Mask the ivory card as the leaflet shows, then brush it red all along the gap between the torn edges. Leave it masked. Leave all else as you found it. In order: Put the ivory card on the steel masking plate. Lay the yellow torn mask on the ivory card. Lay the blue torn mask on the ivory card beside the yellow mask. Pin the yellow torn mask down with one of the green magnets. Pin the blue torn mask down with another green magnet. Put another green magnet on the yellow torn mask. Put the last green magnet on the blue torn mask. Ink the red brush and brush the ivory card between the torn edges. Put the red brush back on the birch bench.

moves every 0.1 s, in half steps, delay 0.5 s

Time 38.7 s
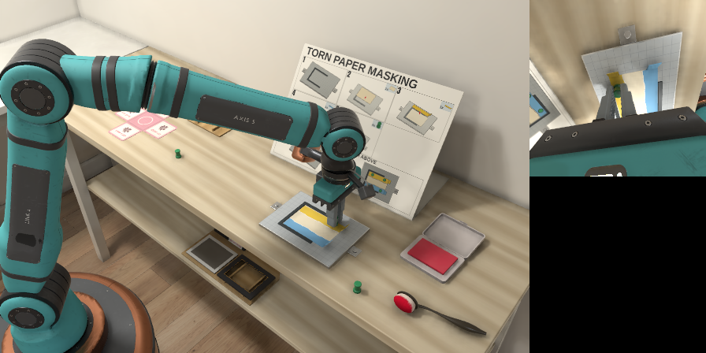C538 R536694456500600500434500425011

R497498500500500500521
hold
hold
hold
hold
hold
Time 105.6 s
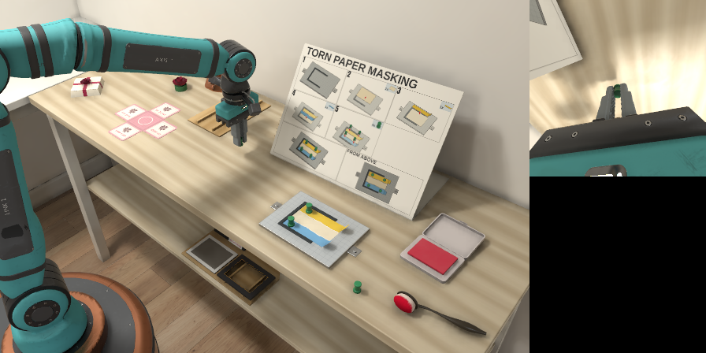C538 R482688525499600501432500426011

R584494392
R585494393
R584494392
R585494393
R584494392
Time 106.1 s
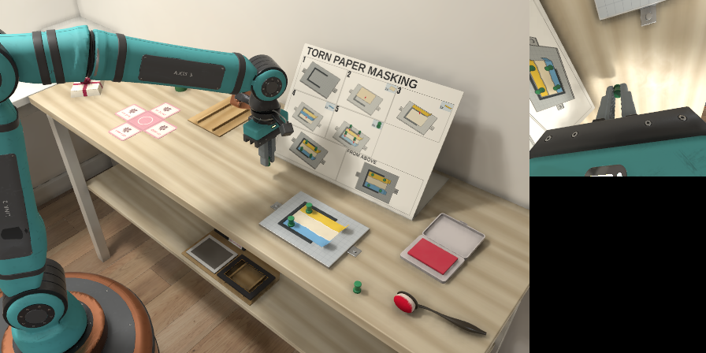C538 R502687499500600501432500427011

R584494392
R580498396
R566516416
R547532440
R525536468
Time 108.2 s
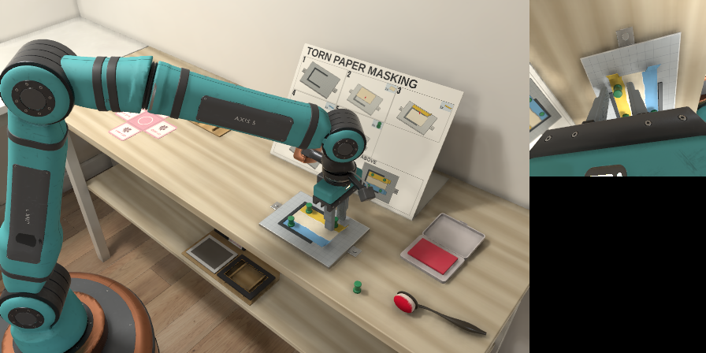C538 R536694455500600500432500427032

R494498503
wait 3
R498472487500500500506
R502452469
R508448433
R515468401
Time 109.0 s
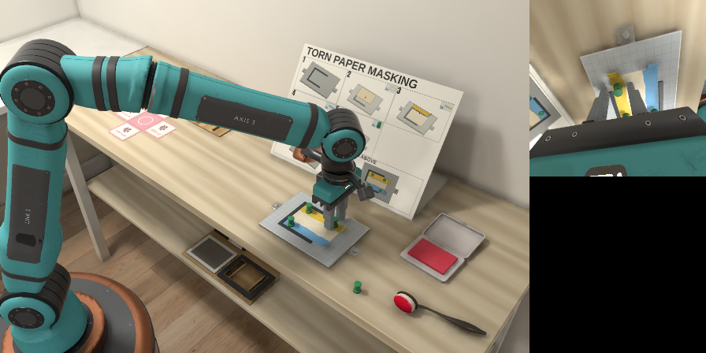C538 R536694456500600500432500427032

R517486378
R518492371
R518492371
R517492375499500499500
R514494389
R511492411
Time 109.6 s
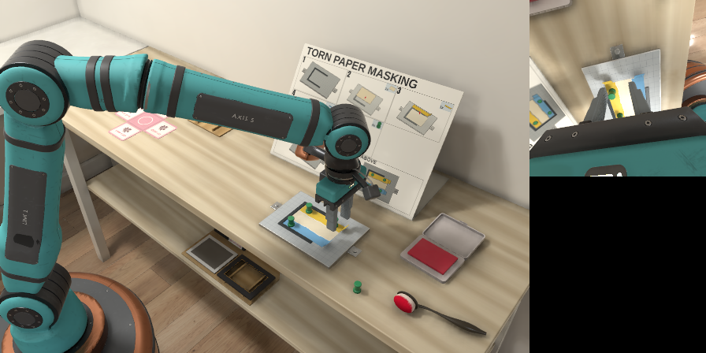C538 R537687446500600500432500427038

R506494445
hold
hold
hold
hold
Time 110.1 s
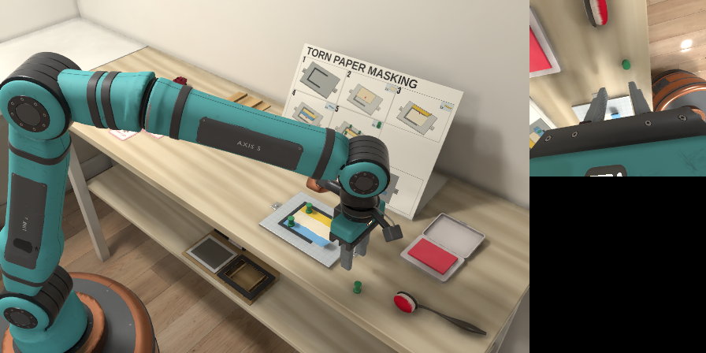C538 R542686418500600501432500427038

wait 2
R497522500500500500488
R497546500
R497560500
R499550501
R497528500
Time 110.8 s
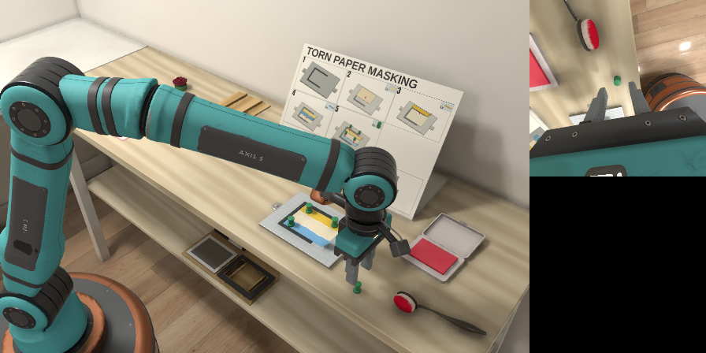C538 R543686411500600500432500427038

hold
hold
hold
R497496500500500500474
hold
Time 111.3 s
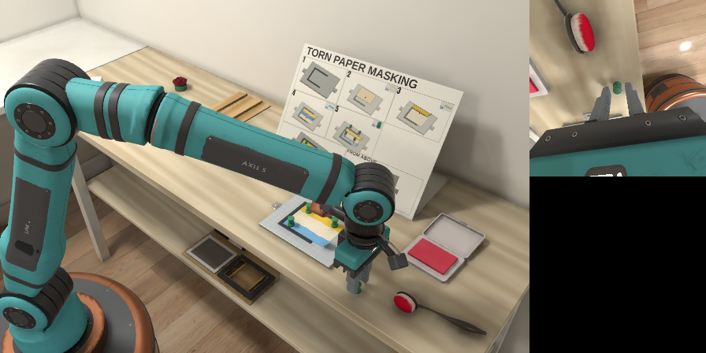C538 R543695411500600500432500427026

hold
hold
hold
hold
R490480516
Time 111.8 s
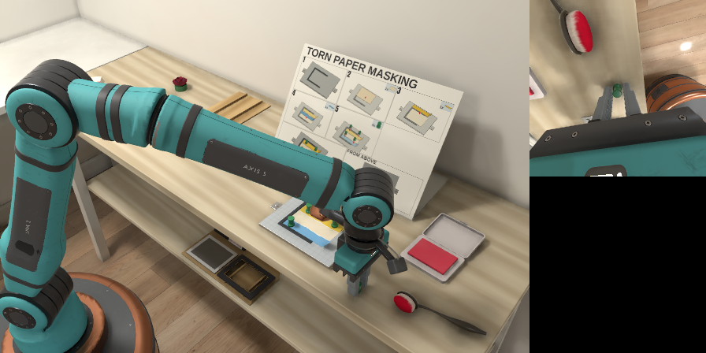C538 R543696411500600500432500426012

R481466534
R466458562
R455466582
R450474596
R447476599
R447478599
R448484595
R459500577
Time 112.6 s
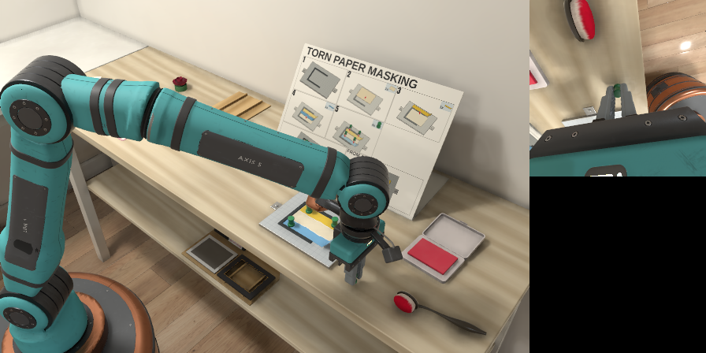C538 R539692418500600500432500427011

R472520553
R485526527
R492522512
R496512502
R497510500
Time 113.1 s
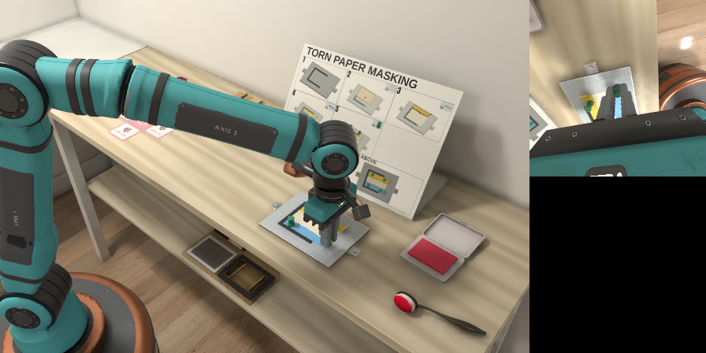C538 R529688437500600499432500427011

R499508499
R497506500
R497502500
R497500500501500499521
hold
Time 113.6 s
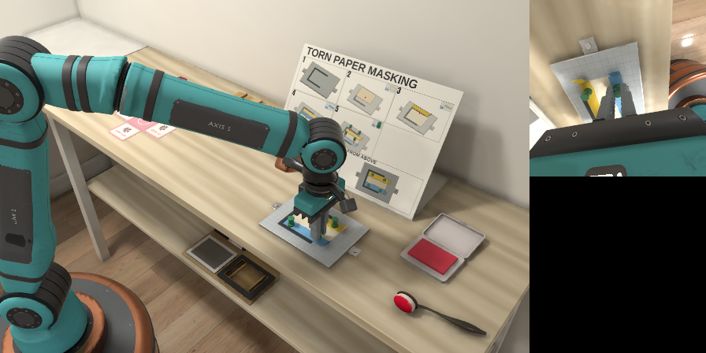C538 R526692444500600500432500427011

R500498500500500500500
hold
R497496500
hold
hold
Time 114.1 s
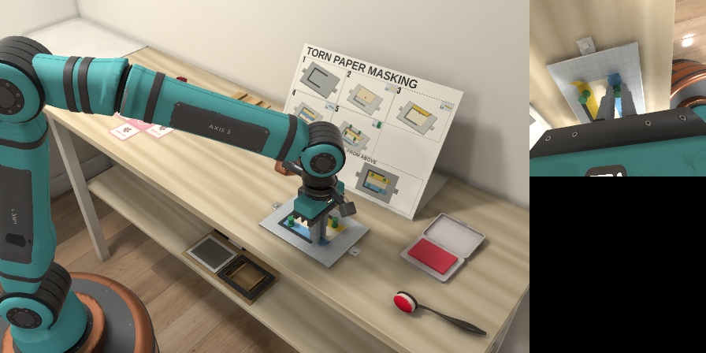C538 R526694444500600500432500427028

R508472491500500500528
R518452484499504499500
R524452481497518497500
R518472484494532494500
R517490485493542493500
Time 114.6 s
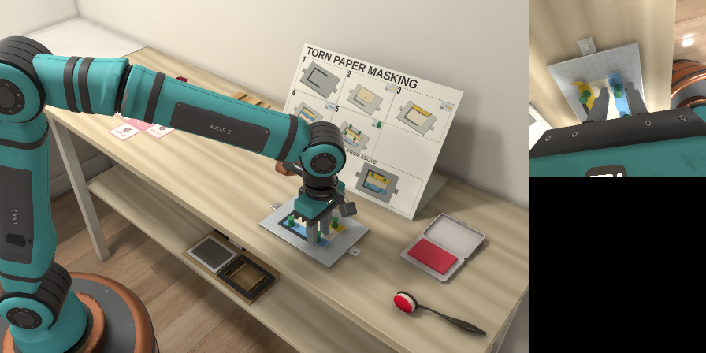C538 R526694444500600500432500426032

R518496484491546492500
R522496480493546490500
R526496475493546490500
R529496472493546490500
R532496472493546493500
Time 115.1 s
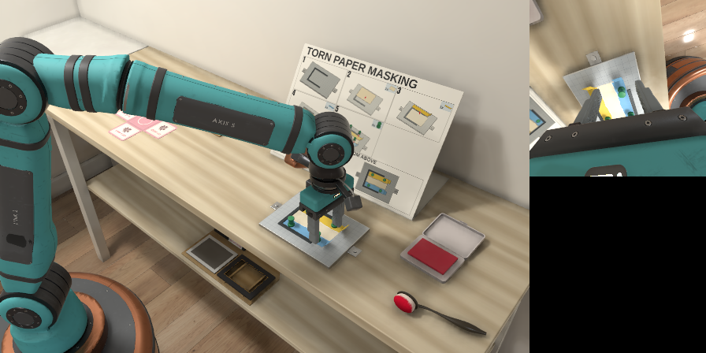C538 R530687441502600497422500438060

R532496472493546493500
R529494472491544492500
R529494472491544492500
R529494472491546492500
R531496474493546493500
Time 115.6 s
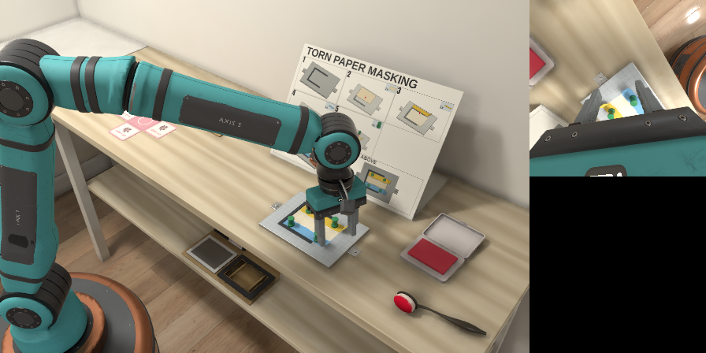C538 R537687436506599490405502469060

R529494472491546492500
R528494474491544492500
R529494472491546492500
R528494474491546492500
R529496472491546492500
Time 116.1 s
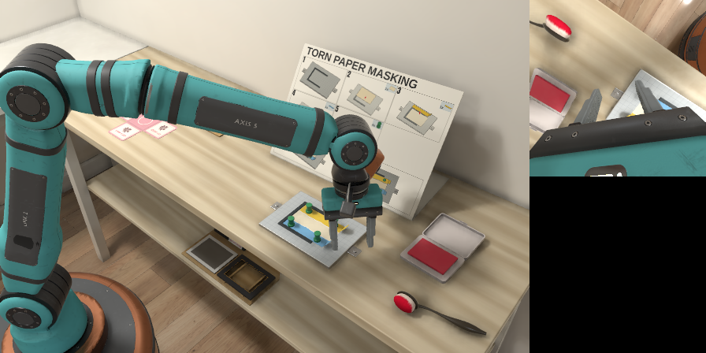C538 R543687430506598483400506500060

R528496474491544492500
R528494474491544492500
R528494474491544492500
R528494474491546492500
R528494474493546493500
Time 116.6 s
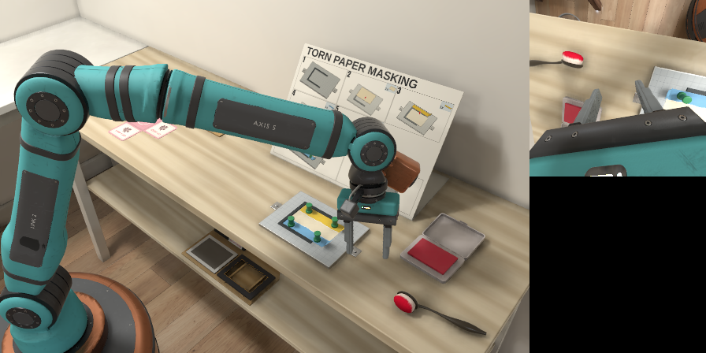C538 R550686424504597475407513535060

R528496474493546493500
R528494474491544492500
R526494475491544492500
R526494475491546492500
R525496474491546492500
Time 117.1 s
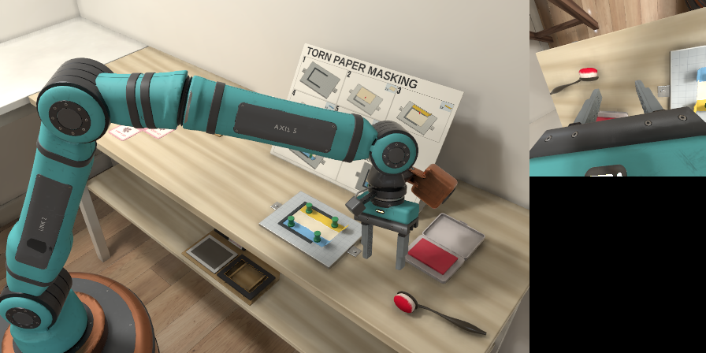C538 R556686418499595468425521563060

R528496474491546492500
R526494473493544493500
R526494475493546493500
R526494475493546493500
R528494477491546492500
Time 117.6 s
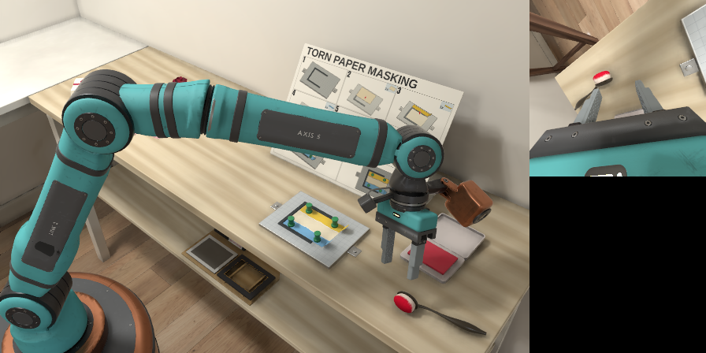C538 R564685412492593464456529585060

R526494475491544492500
R526496475490544493500
R525496477491546495500
R524496478493546493500
R518496481493546493500
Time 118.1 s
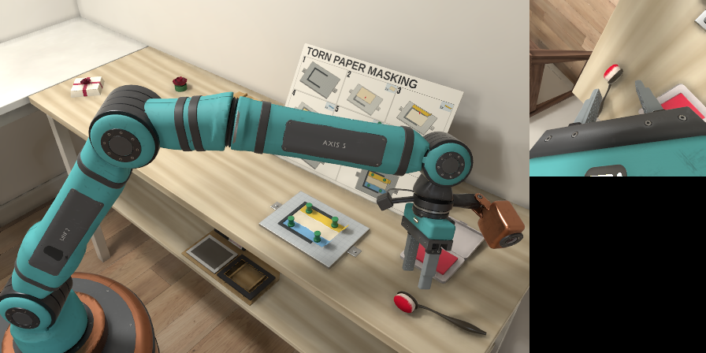C538 R570685406484592463490536593060

R512494487491544492500
R510496490493544493500
R517504485494534494500
R525510480496522496500
R522510483
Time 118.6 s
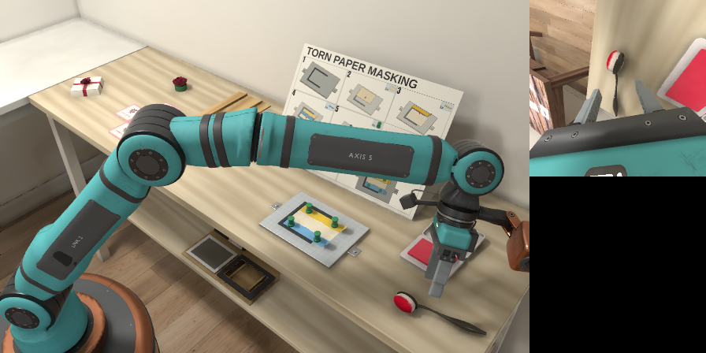C538 R576685402477591464521540589060

hold
R500496497500500500500
hold
hold
hold
